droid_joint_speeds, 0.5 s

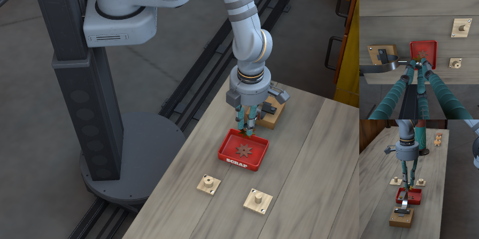R joints 12 47 40 109 -9 37 98, 401 -340 103, 0 1 -100, 23 -97 -1, 20. Torso joints 706. Base. Camera 280 -1242 1212, -4 64 -76, 100 -1 -6

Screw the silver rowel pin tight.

[-0.16, 0.21, 0.04, -0.10, 0.00, 0.06, 1.32, 0.91, 0.000, 0.000, 0.000, 0.000]
